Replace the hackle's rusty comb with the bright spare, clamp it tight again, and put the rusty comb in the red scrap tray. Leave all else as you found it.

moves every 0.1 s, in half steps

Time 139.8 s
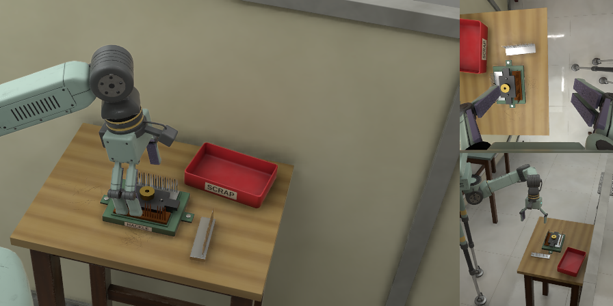C540 R473725487519598500474505404120e380700469

hold
B505498500
B516492500
B530484500
B541479500
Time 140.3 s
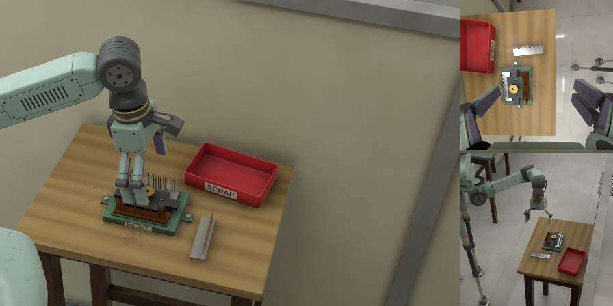C540 R476725496520598500474506404120e382700476

B545478500
B541480500
B532484500
B518491500
hold
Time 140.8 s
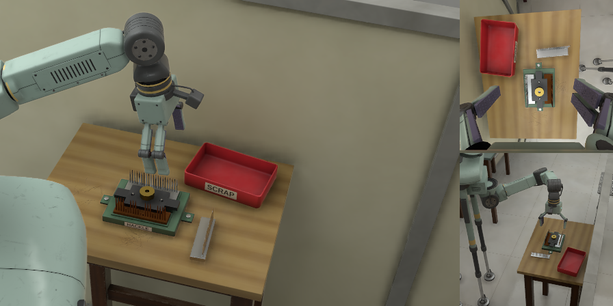C540 R483725515519598500474505404120e389700496

hold
hold
hold
hold
hold
R497500499503504501500
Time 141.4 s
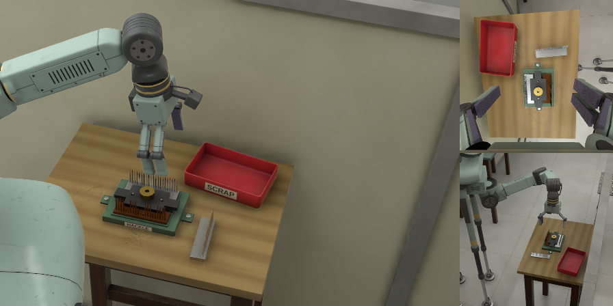C540 R482725513519598500474505404120e389700495

R492500495506512501500
R484500489513528501500
R475500483522546501500
R466498476528560503500e451486479
R458498475533568507500e445480473
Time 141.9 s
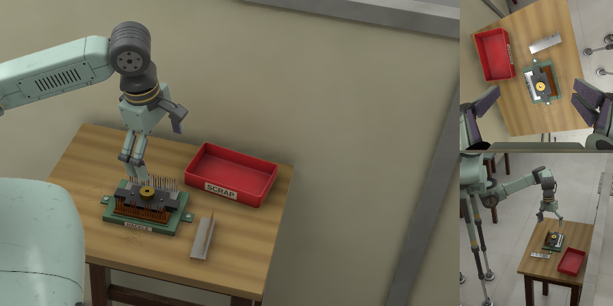C540 R477725510519598509445519419120e382700493

R457498473534570512500
R460502474535572514500
R460506474534570516500
R460510474533566519500e450492470
R464522478529560520500e451490467
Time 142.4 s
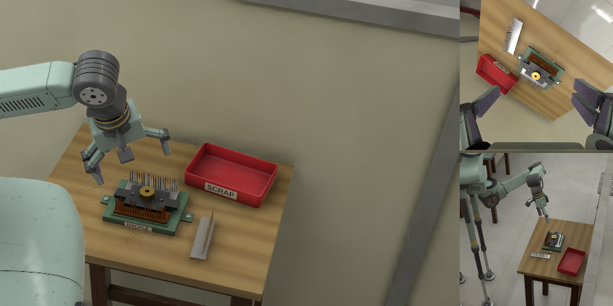C540 R465726503519594529406526479120e369700487

R468534480523550518500
R480530487515532512500
R491520494507516507500
R496508498502506503500
hold
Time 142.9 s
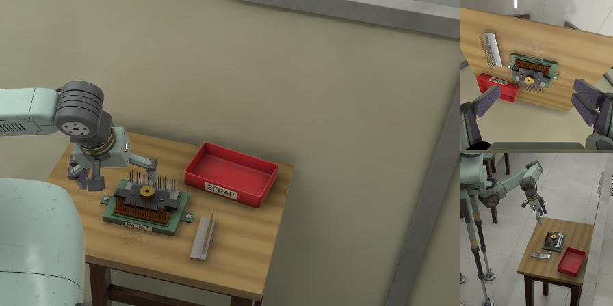C540 R461732500519591536402517508120e363702483

R500500500
hold
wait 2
R501502502499502503460
R504504507496508505460
R512508516493520511460
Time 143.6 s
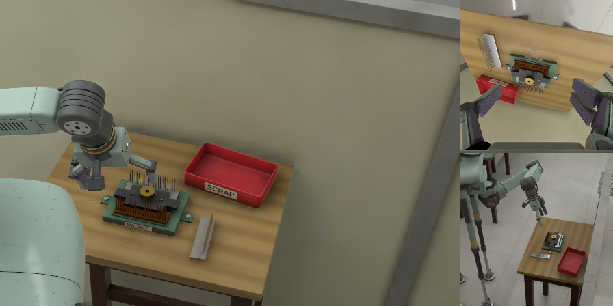C540 R461732500518592534402515511114e364702484

R519514526490530518460
R524518534484540524460
R526522541481550526460e552480522
R528522541479554523460e554484522
R528520541478554521460e561504530
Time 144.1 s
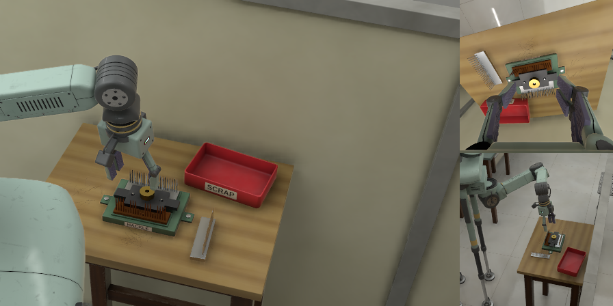C540 R467737509508599515412500547070e376701491

R525524536480548517467e559504526
R520524528484536512500e542486511
R511518517490522506500e524486504
R505514508497510502500
R502508503500504500500
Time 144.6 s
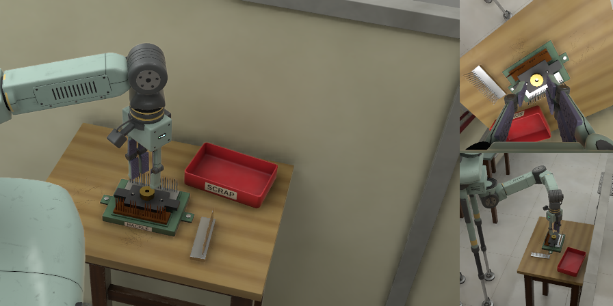C540 R472743516500600500429500571037e386700494

R500504500
hold
hold
hold
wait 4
R500502500500504500500
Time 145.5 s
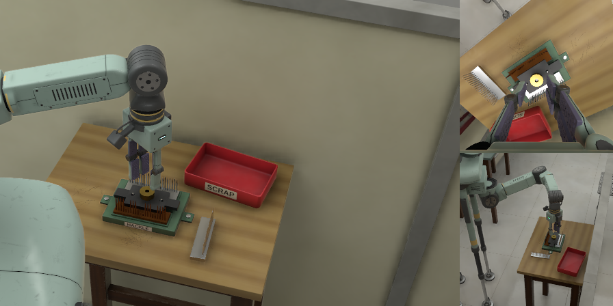C540 R472743516500600500430500572037e386700495

R500506500500508500500
R500512500500520500500
R500518500500530500500
R500522500500536500500
R500524500500534500500
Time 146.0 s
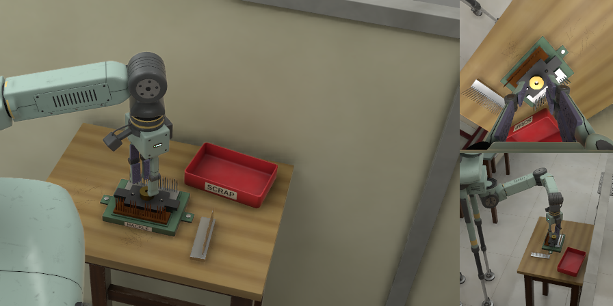C540 R472747516500600500446500584037e386704495

R500524500500524500500
R500522500500512500500
R500516500500506500500
R500510500
R500506500
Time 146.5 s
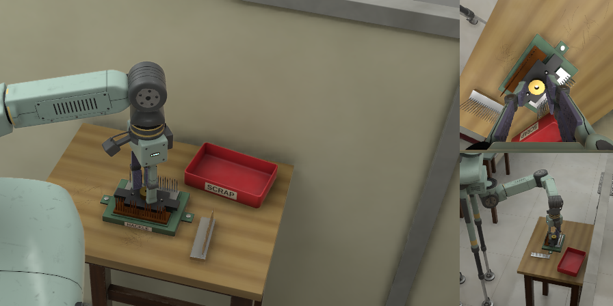C540 R472752516500600500457500590037e385707496

R500504500
hold
R500502500
hold
hold
R500500500500500500481
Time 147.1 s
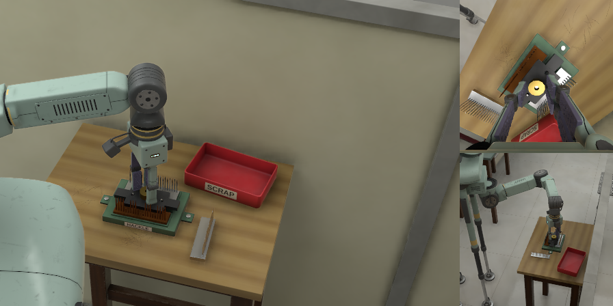C540 R472753516500600500457500590037e385708496

hold
hold
hold
hold
hold
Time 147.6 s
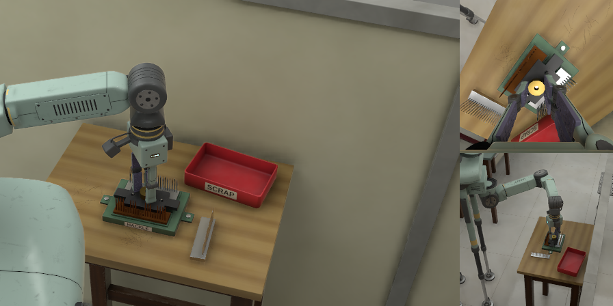C540 R472753516500600500457500590029e385708496

hold
hold
hold
hold
R500500500500486500500
R500500500500470500500
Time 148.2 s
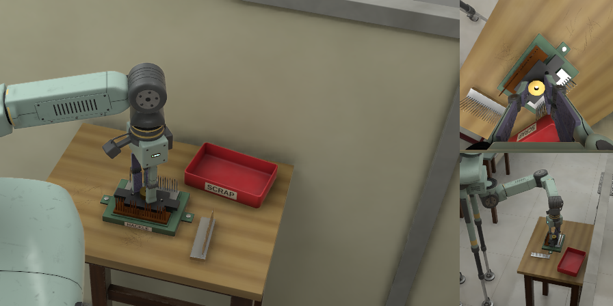C540 R472753516500600500451500587028e385707496

R500500500500464500500
R500500500500462500500
R500498500500454500500
R500498500500440500500
R500498500500418500500
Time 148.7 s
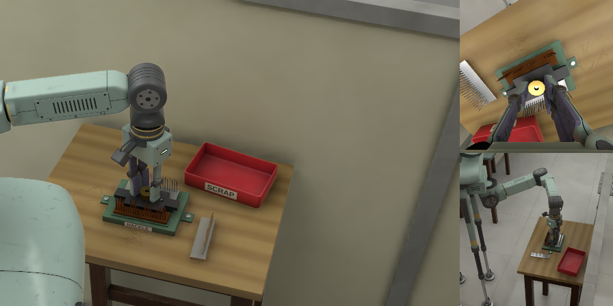C540 R472753516500600500417500555028e385705495

R500498500500400500500
R500498500500392500500
R500498500501388502500
R500498500501388502500
R500498500500390500500
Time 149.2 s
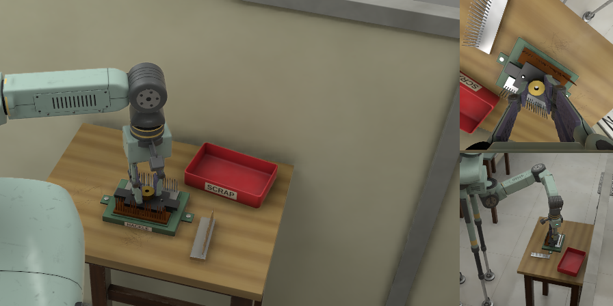C540 R472753516500600500409500458028e385698493

R500498500500390500500e501484494
R500498500501392502500e502496499
R500498500500390500500
R500498500500390500500e500500500
R500498500500388500500
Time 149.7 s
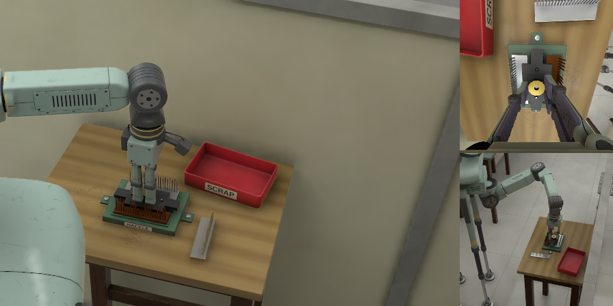C540 R472753516500600500489500401028e385695492

R500498500500392500500e501504502
R500498500500392500500e499508503
R500498500500390500500
R500498500500390500500e500500500
R500498500500390500500e498504501
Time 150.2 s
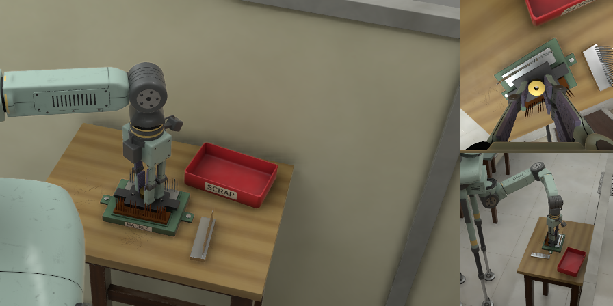C540 R472753516500600500579500439028e385695492

R500498500500390500500e499506503
R502498499500388500500e501504502
R502498499500390500500
R502498499500388500500e500500500
R500498500500390500500e498502501
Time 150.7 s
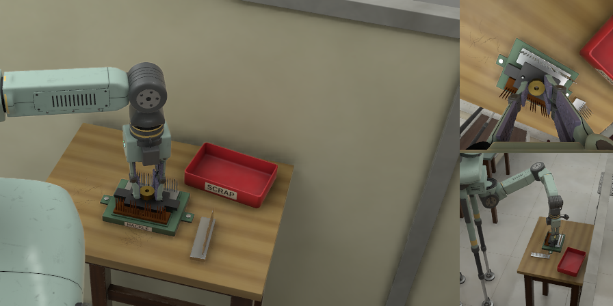C540 R472752516500600500593500536028e385695492

R500498500500390500500e501492497
R500498500500388500500e500502500
R500498500500390500500
R500498500500408500500
R501498502500430500500e501484494
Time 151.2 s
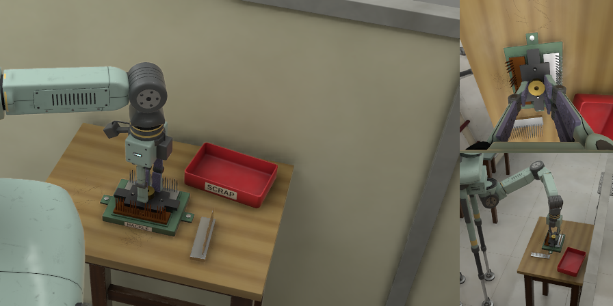C540 R472752516500600500526500596028e385693491

R501498502500460500500
hold
R500498500500498500500
hold
hold
R501498502500502500510
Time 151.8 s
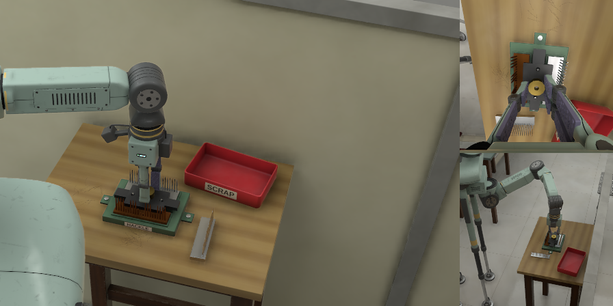C540 R472752516500600500514500599028e385692491

R501498502500508500507
R500500500500530500500
R500502500500554500500
R500502500500580500500
R500502500500594500500
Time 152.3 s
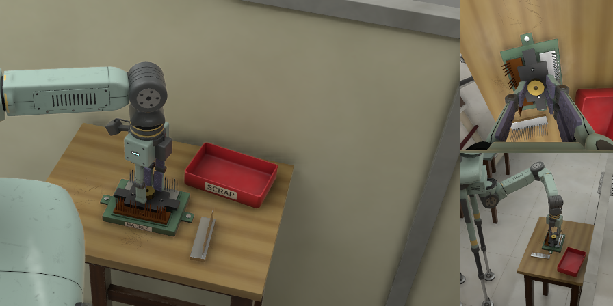C540 R472752516500600500550500587036e385695492

R500502500500602500500
R500502500500604500500
R500502500500602500500e499532510
R500500500500602500500
R499500498500604500500
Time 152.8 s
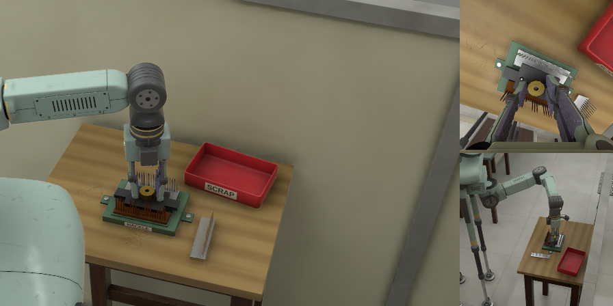C540 R472753516500600499600500508036e385703495

R500500500500602500500
R500500500500604500500
R500500500500604500500
R500500500502602499500e499494498
R500502500500604500500
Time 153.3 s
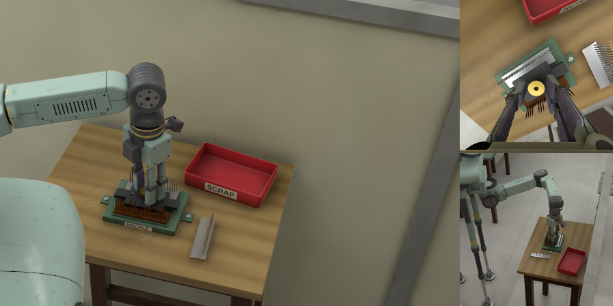C540 R472753516500600500563499423036e385706496

R500500500500604500500
R500500500500602500500e500500500
R500500500500604500500e501488497
R500500500500604500500
R500500500500606500500
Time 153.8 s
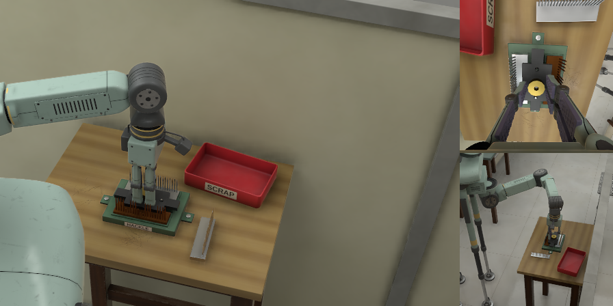C540 R472753516500600500472500404036e385707496

R500500500500604500500e499492498
R500500500500604500500
R500498500500604500500
R500500500500602500500e501508502
R500502500500604500500e497484495
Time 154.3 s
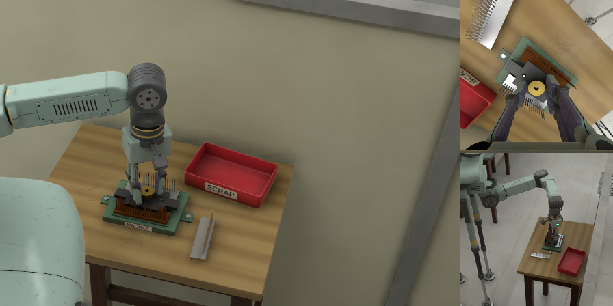C540 R472753516500600500405500468036e385708496

R500500500500602500500
R500500500500600500500
R500500500500586500500
R500500500500570500500e500500500
R500500500500538500500
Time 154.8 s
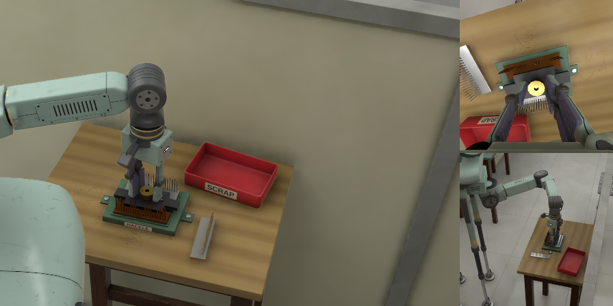C540 R472753516500600500413500550036e385708496

R500500500500512500500
hold
hold
R500500500500498500488
hold
R500500500500496500500
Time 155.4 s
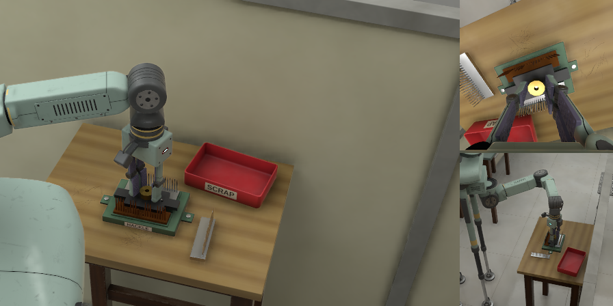C540 R472753516500600500416500554033e385708496

R500500500500492500500
R500500500500472500500
R500500500500446500494
R500500500500420500500
R500500500500404500500
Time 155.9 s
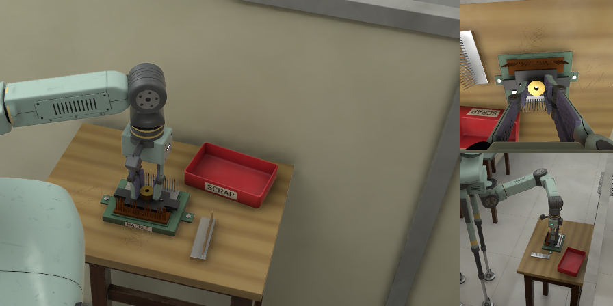C540 R472753516500600500402500519029e385705495

R500500500500398500500e499468491
R500498500500396500500
R500498500500398500500
R500498500500396500500
R500498500500396500500
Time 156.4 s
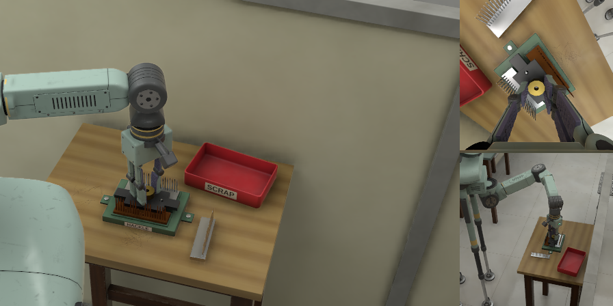C540 R472753516500600500428500430029e385697493

R502498499500394500500e502488496
R502498499500398500500e500502500
R502498499500398500500
R500498500500396500500e501504502
R500498500500396500500
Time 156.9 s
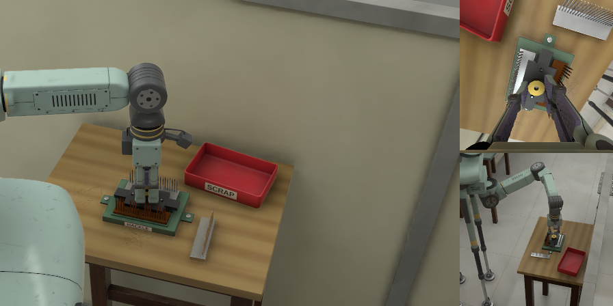C540 R472753516500600500517500402029e385696492

R500498500500396500500e500488496
R502498499500396500500e501504502
R500498500500396500500
R500498500500396500500e501492497
R500498500500394500500e499506503
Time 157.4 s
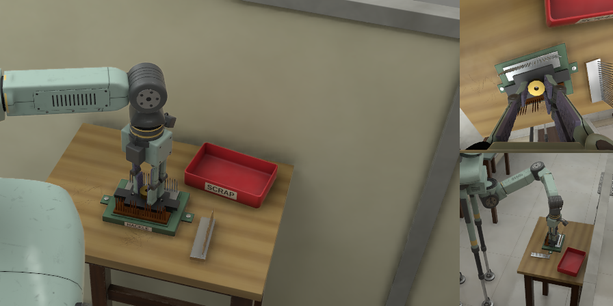C540 R472753516500600500591500459029e385694492

R501498502500396500500
R500498500500398500500e500500500
R500498500500396500500e499506503
R500498500500396500500e500502500
R500498500500398500500e502508503
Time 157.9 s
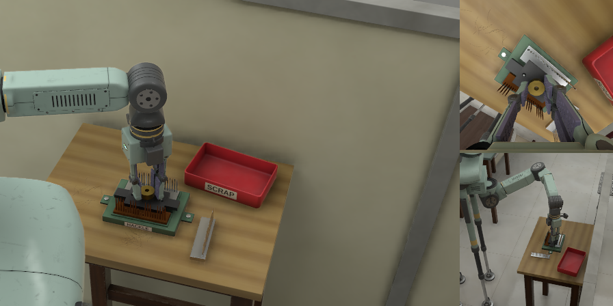C540 R472753516500600500586500551029e385695492

R500498500500394500500
R500498500500396500500
R500498500500412500500e502478492
R500498500500434500500
R500498500500462500500
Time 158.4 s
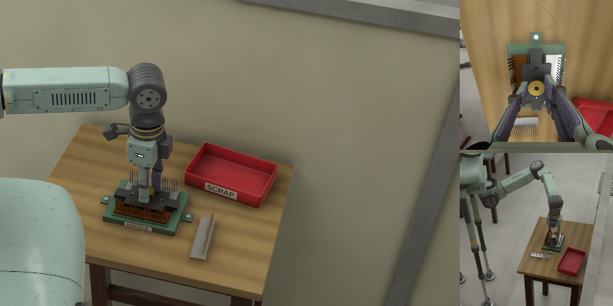C540 R472753516500600500518500598029e385692491

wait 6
R500496500
hold
hold
R500496500500502500510
R500496500500506500507
